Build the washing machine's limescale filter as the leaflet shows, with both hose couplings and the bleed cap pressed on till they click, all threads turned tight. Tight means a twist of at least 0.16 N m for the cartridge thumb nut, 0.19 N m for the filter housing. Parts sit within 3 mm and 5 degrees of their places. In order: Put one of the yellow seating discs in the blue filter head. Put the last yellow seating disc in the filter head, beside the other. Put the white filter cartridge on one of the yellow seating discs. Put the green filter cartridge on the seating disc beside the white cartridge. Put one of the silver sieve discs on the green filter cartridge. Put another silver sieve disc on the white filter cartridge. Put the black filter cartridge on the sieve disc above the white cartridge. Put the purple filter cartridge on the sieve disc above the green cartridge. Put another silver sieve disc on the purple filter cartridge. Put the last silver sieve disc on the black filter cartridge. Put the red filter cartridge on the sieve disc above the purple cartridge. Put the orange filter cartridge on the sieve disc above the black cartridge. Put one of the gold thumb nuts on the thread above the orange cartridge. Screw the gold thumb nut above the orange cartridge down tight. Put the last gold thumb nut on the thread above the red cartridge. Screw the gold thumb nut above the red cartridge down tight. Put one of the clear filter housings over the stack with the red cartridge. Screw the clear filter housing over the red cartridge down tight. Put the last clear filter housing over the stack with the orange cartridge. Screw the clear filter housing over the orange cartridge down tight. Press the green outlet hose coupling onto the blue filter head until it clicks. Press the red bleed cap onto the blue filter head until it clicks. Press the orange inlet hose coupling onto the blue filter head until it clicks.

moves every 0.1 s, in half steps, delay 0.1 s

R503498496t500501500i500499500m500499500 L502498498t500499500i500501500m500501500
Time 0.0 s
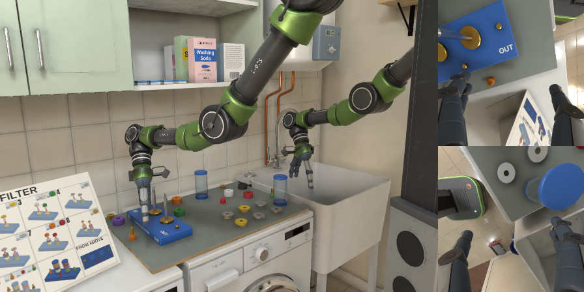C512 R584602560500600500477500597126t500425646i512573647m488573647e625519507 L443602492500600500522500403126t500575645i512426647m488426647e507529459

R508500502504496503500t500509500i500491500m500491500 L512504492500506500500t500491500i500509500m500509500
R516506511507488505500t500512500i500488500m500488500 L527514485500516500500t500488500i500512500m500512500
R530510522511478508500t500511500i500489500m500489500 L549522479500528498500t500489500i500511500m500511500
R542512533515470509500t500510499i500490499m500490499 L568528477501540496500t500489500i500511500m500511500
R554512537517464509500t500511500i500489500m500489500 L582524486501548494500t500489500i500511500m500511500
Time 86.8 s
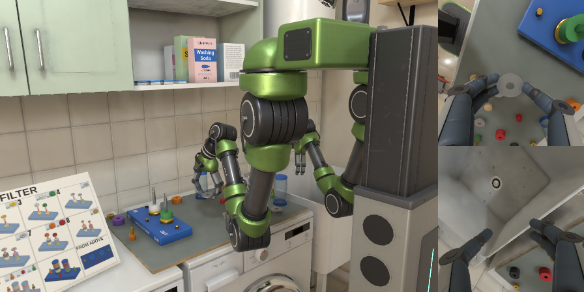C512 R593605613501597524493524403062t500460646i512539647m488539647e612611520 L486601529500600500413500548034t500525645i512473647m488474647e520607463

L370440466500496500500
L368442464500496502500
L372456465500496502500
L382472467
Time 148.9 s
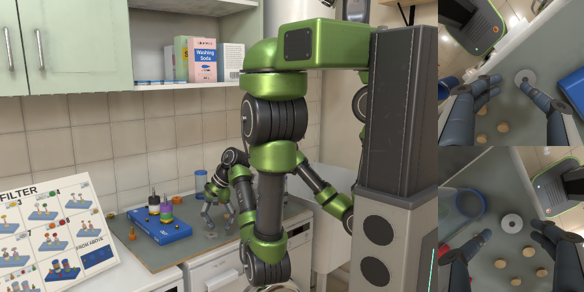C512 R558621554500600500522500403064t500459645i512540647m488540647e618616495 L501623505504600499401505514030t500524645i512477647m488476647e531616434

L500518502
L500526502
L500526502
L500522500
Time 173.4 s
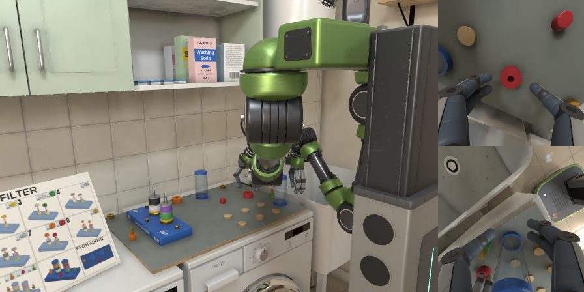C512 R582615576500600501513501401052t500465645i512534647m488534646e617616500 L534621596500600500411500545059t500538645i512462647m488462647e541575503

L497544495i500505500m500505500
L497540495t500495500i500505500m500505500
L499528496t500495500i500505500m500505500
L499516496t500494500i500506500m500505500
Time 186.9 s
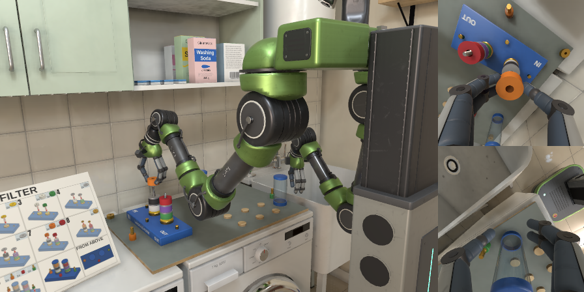C512 R582615576500600501513501401052t500465645i512534647m488534646e617616500 L439592540501600500411501545033t500525645i512476646m488474647e494590477

L498516498500500498500
L500530498
L502546498
L502556498
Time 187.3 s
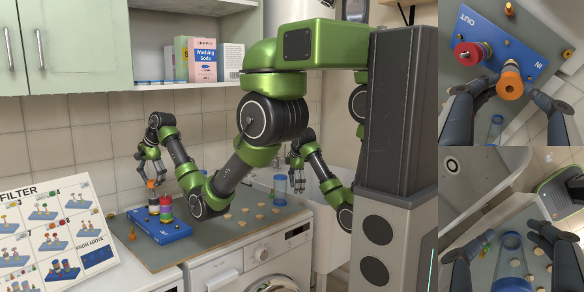C512 R582615576500600501513501401052t500465645i512534647m488534646e617616500 L439595540502600500411502545033t500525645i512476646m488474647e495591476

L502550498
L502538498
hold
hold
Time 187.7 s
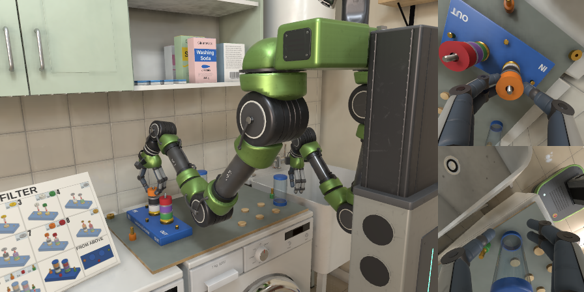C512 R582615576500600501513501401052t500465645i512534647m488534646e617616500 L439602540503600500411502545033t500525645i512476646m488474647e497594474

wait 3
Lt500490497i500508498m500509498
L500496498t500501500i500501500m500501500
L500492498t500502500i500499500m500499500
L500484498t500502500i500497500m500497500
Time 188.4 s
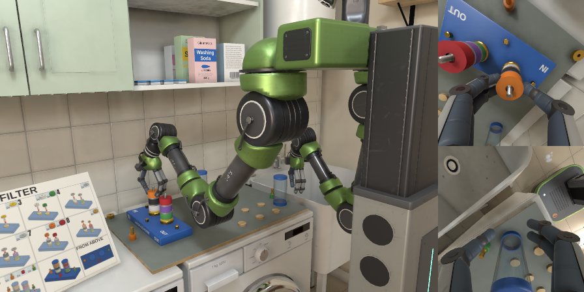C512 R582615576500600501513501401052t500465645i512534647m488534646e617616500 L439603540502600500411502545036t500527645i512475647m488473647e497594474

L500464498t500503500i500496500m500496500
L496438499t500507500i500492500m500492500
L477414502m500494500
L454404505
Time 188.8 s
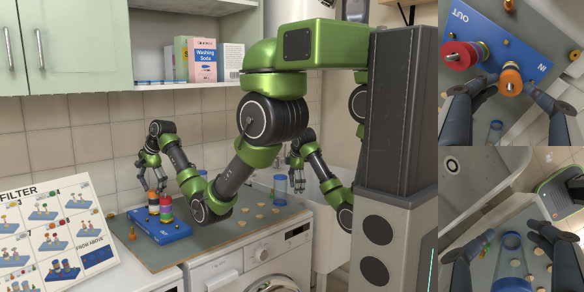C512 R582615576500600501513501401052t500465645i512534647m488534646e617616500 L439598540502600500411502545045t500531645i512470647m488468647e495591476

L425434510
L401476515500500502500t500501501
L391526515
L391560517
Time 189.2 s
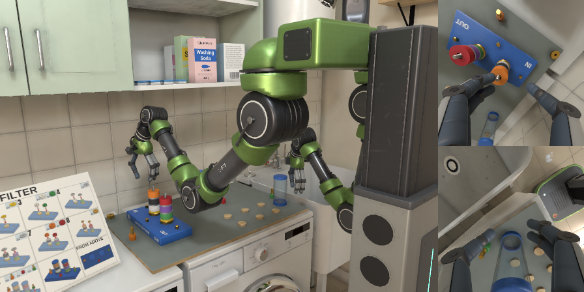C512 R582615576500600501513501401052t500465645i512534647m488534646e617616500 L425589542502600500411502545052t500535645i512466646m488466647e486582480

L395582516
L397592514501500504500
L399594515
L401596515
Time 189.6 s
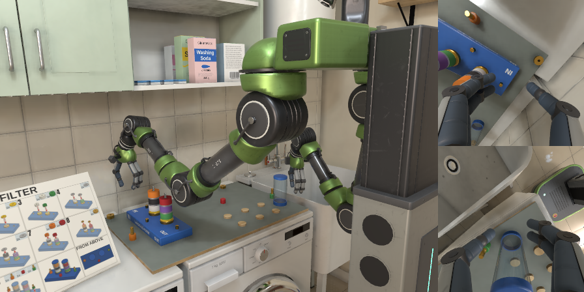C512 R582615575500600501513501401052t500465645i512534647m488534646e617616500 L411600545502600499411502545052t500535646i512466646m488466647e480578480

L407594514
L418590512
L437576508
L460558504
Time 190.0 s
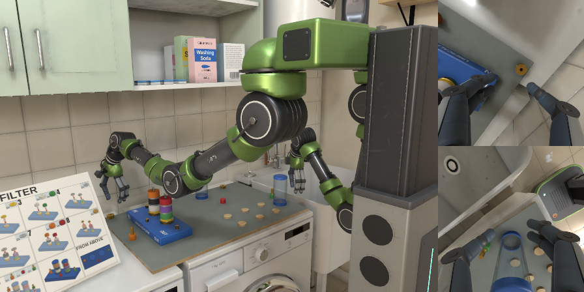C512 R582615575500600501513501401052t500465645i512534647m488534646e617616500 L397614547501600499411501545052t500535646i512466646m488466647e474569481

L479536502
hold
hold
hold
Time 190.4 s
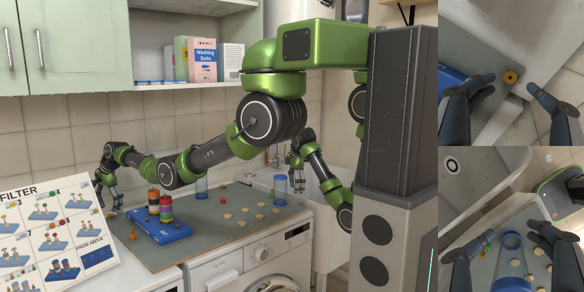C512 R582615575500600501513501401052t500465645i512534647m488534646e617616500 L393620548501600500411501545052t500535646i512466646m488466647e472567481

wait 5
L504498499
hold
hold
hold
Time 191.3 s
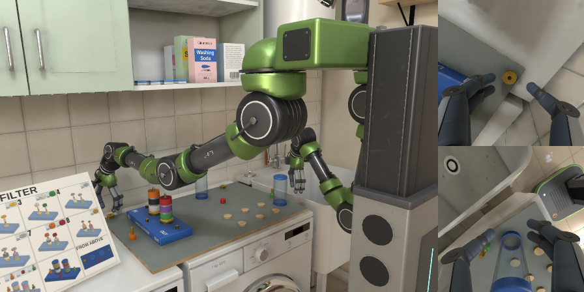C512 R582615575500600501513501401052t500465645i512534647m488534646e617616500 L393621548500600500411500545052t500535646i512466646m488466647e472567481

L505518497t500495500i500504500m500505500
L507536497i500505500
L507546497t500495500m500505500
L506540499t500494500i500505500m500506500
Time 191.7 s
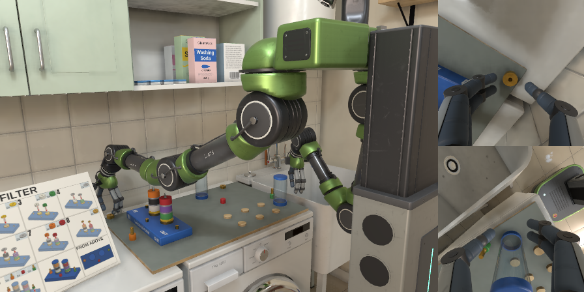C512 R582615575500600501513501401052t500465645i512534647m488534646e617616500 L393625548501600500411501545044t500531646i512470647m488470647e473568481

L504528499t500494500i500505500m500506500
L504516499t500494500i500505500m500506500
Lt500494500i500505500m500506500
Lt500494500i500505500m500506500
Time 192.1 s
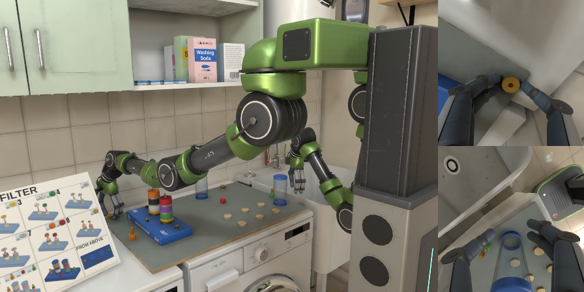C512 R582615575500600501513501401052t500465645i512534647m488534646e617616500 L394629548500600500411500545031t500524646i512475647m488476647e473568481

Lt500494500i500505500m500506500
Lt500494500i500505500m500506500
Lt500499500i500505500m500506500
Li500500499m500506500
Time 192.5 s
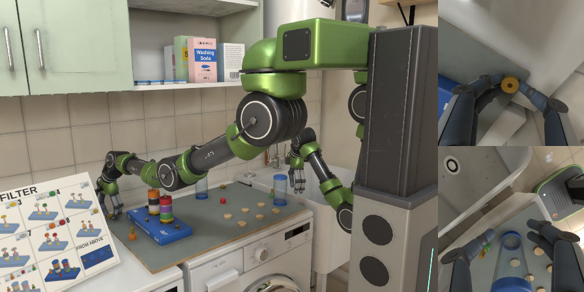C512 R582615575500600501513501401052t500465645i512534647m488534646e617616500 L394629548500600500411500545022t500519646i512479647m488482647e473568481

L502494498t500495498i500503499m500503499
L502486498t500488496i500506498m500505498
L502464498t500483494i500510497m500508496
L502446498t500487496i500509498m500508497
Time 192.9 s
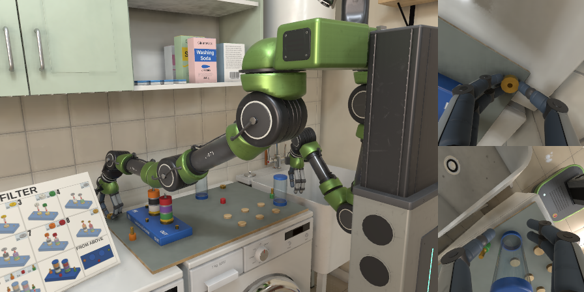C512 R582615575500600501513501401052t500465645i512534647m488534646e617616500 L394627548501600500411500545019t500518645i512479647m488483647e473568481

L503450496t500489496i500510497
L503466496i500511497m500509497
Lt500488495i500512496m500511496
Lt500486495i500514496
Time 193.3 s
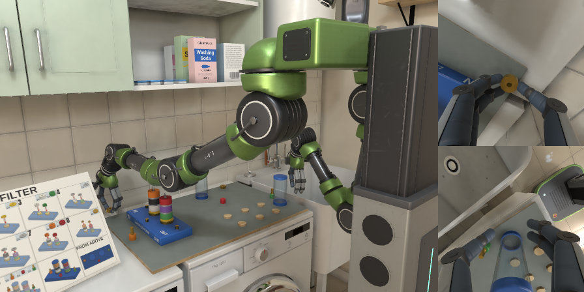C512 R582615575500600501513501401052t500465645i512534647m488534646e617616500 L394622548500600500411500545019t500517645i512478647m488484647e473568481

Lt500486494i500514495m500511495
hold
L503494496
L512482490500496502500
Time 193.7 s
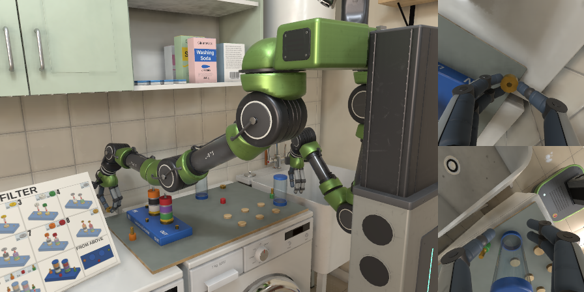C512 R582615575500600501513501401052t500465645i512534647m488534646e617616500 L394621548500600500411500545018t500517645i512479647m488484646e473568481

L522466480501492506500
L543446466500482508500
L561428449502476513500
L575416437504470513500
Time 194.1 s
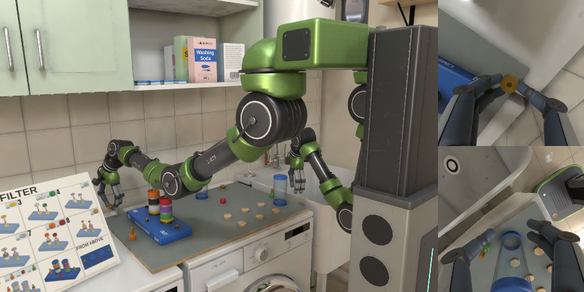C512 R582615575500600501513501401052t500465645i512534647m488534646e617616500 L399613543496600501407496537018t500517645i512479647m488484646e478577478

L583408431503466515500
L585406429503464515500
L583404429501462515500
L585406429501464515500
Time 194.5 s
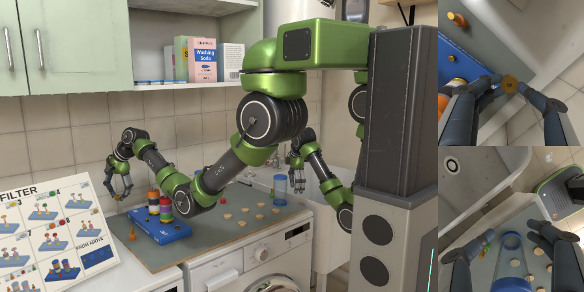C512 R582615575500600501513501401052t500465645i512534647m488534646e617616500 L410601534488599501403488522018t500517645i512479647m488484646e487588474

L583406429501464515500
L583408431501464515500
L578412434501466515500
L568426444502470513500
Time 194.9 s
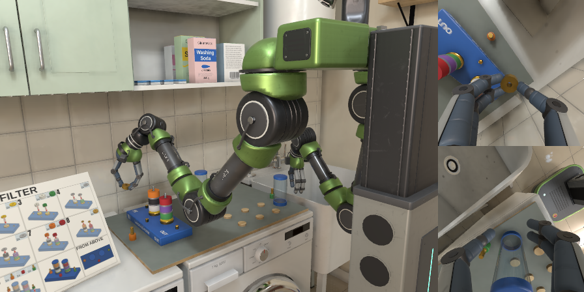C512 R582615575500600501513501401052t500465645i512534647m488534646e617616500 L421587523480598500402480504018t500517645i512479647m488484646e493592473

L553442457500478508500
L534464472501486504500
L517480485500492502500
hold
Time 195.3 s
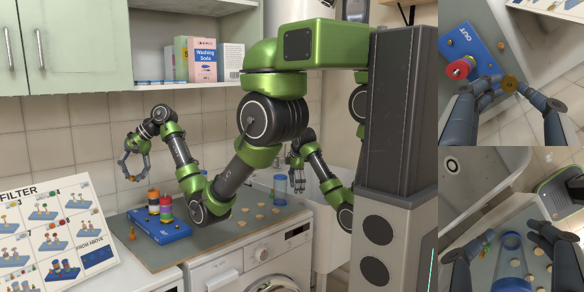C512 R582615576500600501513501401052t500465645i512534647m488534646e617616500 L428580518476597499403476494018t500517645i512479647m488484646e495593473

hold
hold
hold
B500497500
B500486500
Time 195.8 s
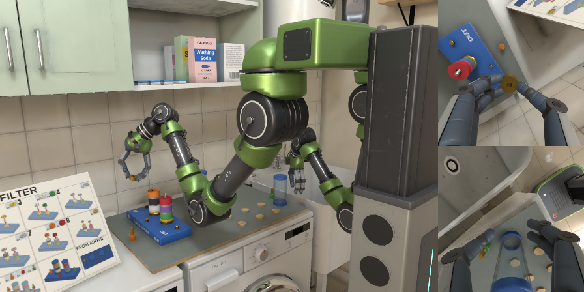C512 R582615576500600501513501401052t500465645i512534647m488534646e617616501 L428580518476597498403476493018t500517645i512479647m488484646e495593474

B499471500
R507502504498500500500 B499457501
B499446501
B499439501
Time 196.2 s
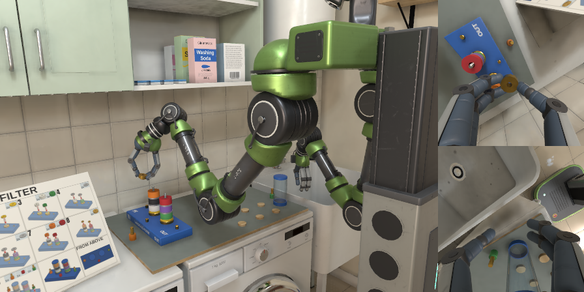C512 R594615585500600501514500401052t500465645i512534647m488534646e629616510 L440580526476597498403476493018t500517645i512479647m488484646e508593483

B499438501
Lt500486495i500515495m500510497 B499441501
Lt500489496i500513495m500508497 B499447501
Lt500491497i500511496m500507498 B499457500
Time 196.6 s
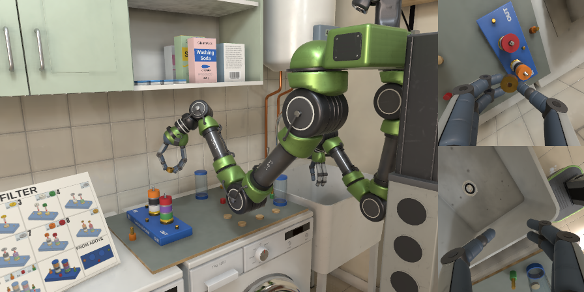C512 R615615600500600500514500401052t500465645i512534647m488534646e649616525 L461580541476597498403476493018t500517645i512479647m488484646e528593497

B499471500
B500487500
Lt500490497i500512497
Lt500488496i500513496m500509497
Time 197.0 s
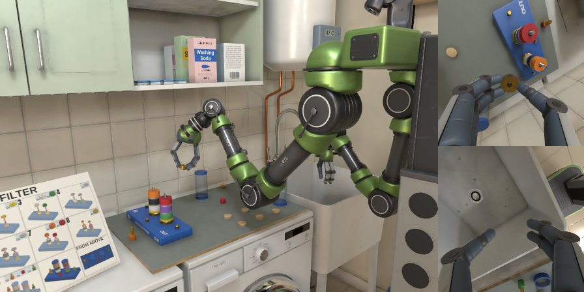C512 R621615604500600500514500401052t500465645i512534647m488534646e655615529 L467580546476597498403476493019t500517645i512479646m488484646e534593501

R497496495 Lt500487495i500514495m500510497
Lt500486494
Li500514495
hold
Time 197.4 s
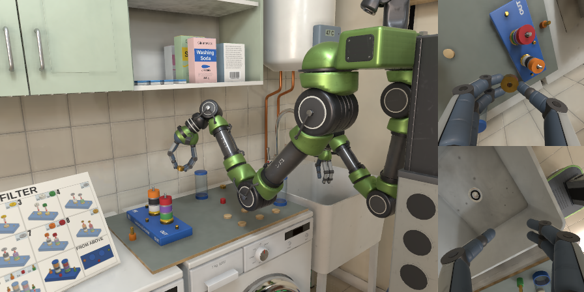C512 R620615604501600500514500401052t500465645i512534647m488534646e655615529 L466580545476597498403476493018t500517645i512479646m488484646e534593501

hold
hold
hold
hold
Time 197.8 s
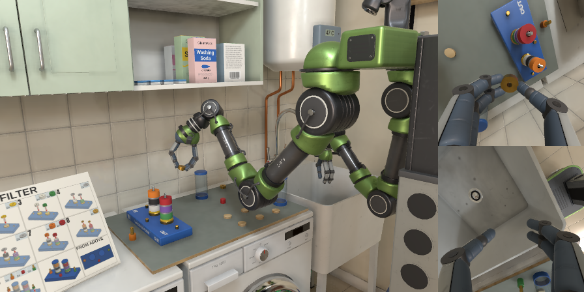C512 R620615604501600500514500401052t500465645i512534647m488534646e655615529 L466580545476597498403476493018t500517645i512479646m488484646e534593502

hold
L483504495501496496500
L458512488502494490500
L422526481504488480500
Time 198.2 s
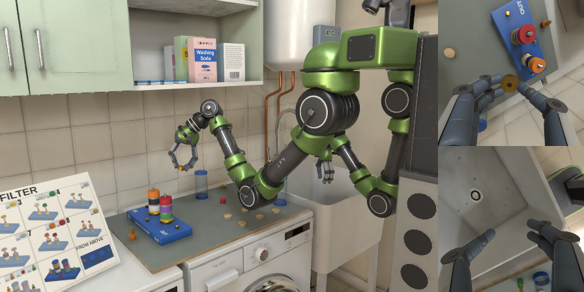C512 R620615604500600500514500401052t500465645i512534647m488534646e655615529 L465581545478597498403478492018t500517645i512479646m488484646e532593501

L397540474505484474500
L381548471506482471500t500488496
L383548471506480471500t500487495i500515495m500510496
L403540475505484476500
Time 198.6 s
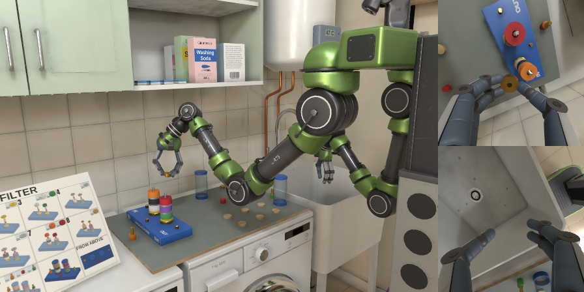C512 R620615604500600500514500401052t500465645i512534647m488534646e655615529 L448588542492600499402492483018t500517645i512479646m488484646e521586500

L431530480503488482500
L460518486
hold
L494502497t500489496i500513496m500508497
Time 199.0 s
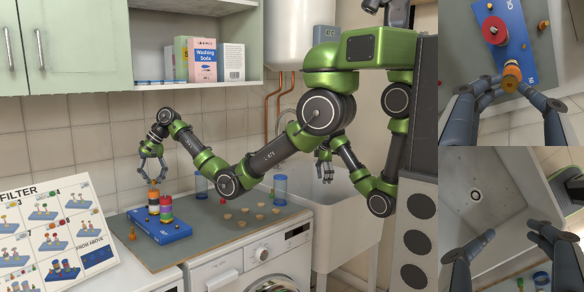C512 R620615604501600500514500401052t500465645i512534647m488534646e655616529 L439592539500600500402500478018t500517645i512479646m488485646e515581498

Lt500491498i500511497m500506498
hold
Lt500490497
hold
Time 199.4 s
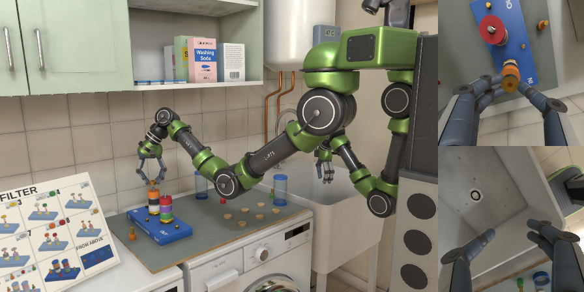C512 R620615604501600500514500401052t500465645i512534647m488534646e655615529 L439592539500600500403500478019t500518646i512479646m488485646e515581498

hold
L501502504498500500500
L498506508496500497500
L498506508
hold
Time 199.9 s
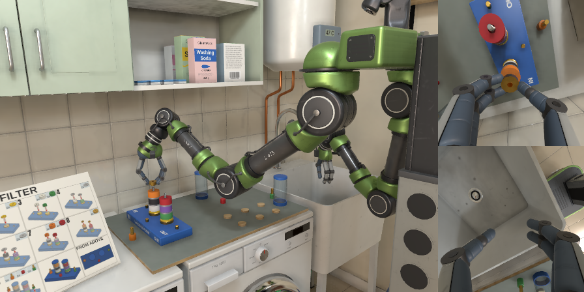C512 R620615604501600500514500401052t500465645i512534647m488534646e655615529 L439593540501600498403501478019t500518646i512479646m488485646e514581499

L502504502
L502506500
L502510498
L502512498
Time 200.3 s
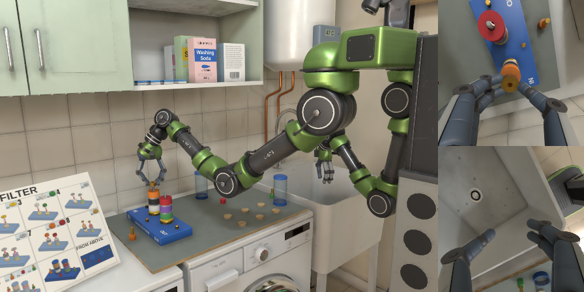C512 R620615604501600500514500401052t500465645i512534647m488534646e655615529 L439594541501600498403501478019t500518646i512479646m488485646e514581499

L502512498500506500500
L502510498500512500500
L502508498500518500500
L502506498500524500500
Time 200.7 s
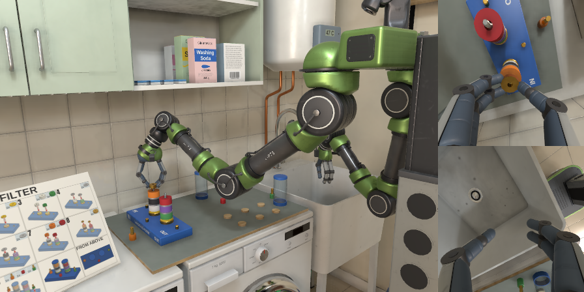C512 R620615604501600500514500401052t500465645i512534647m488534646e655615529 L439596541501600498402501482019t500518646i512479646m488485646e515582498

L502504500500526500500
L502502500500526500500
L502500500502520500500i500511496
hold
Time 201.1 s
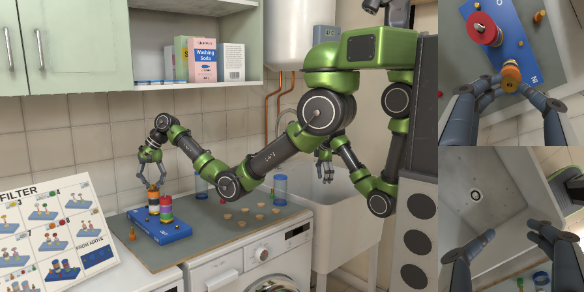C512 R620615604500600500514500401052t500465645i512534647m488534646e655615529 L439597541501600498400501495019t500518646i512479647m488484646e516583497

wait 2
Lt500488496i500512496m500507498
Lt500487495i500514495m500508497
Lt500490497i500511497m500507498
L502498498502500502500t500497499i500504499m500502499
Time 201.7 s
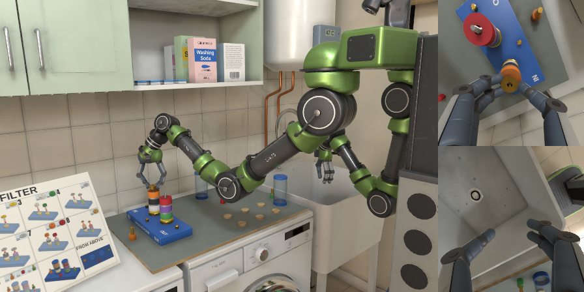C512 R620615604501600500514500401052t500465645i512534647m488534646e655615529 L439597541501600498400501498019t500518646i512479646m488484646e516584497

L504498499503500505500t500501500i500499500m500499500
L509502496503498517500t500502500i500498500m500498500
L513506494500494531500t500503500i500497500m500497500
L518510493498492540500t500504500i500496500m500495500
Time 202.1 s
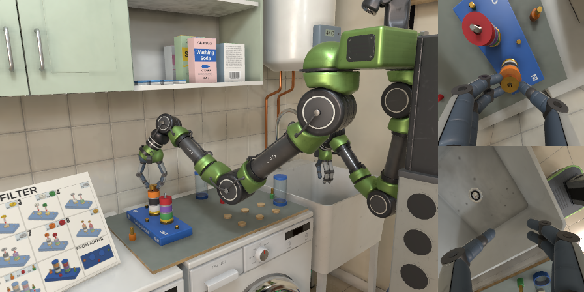C512 R620615604501600500514500401052t500465645i512534647m488534646e655615529 L439597540492600499400492496025t500521646i512477647m488482646e518587496

L519512496497492546500t500514499i500488500m500486500
L519512498497492548500t500515499i500490500m500487500
L516514499496492550500t500513499i500495500m500487501
L514516501494492550500t500504500i500499500m500493500
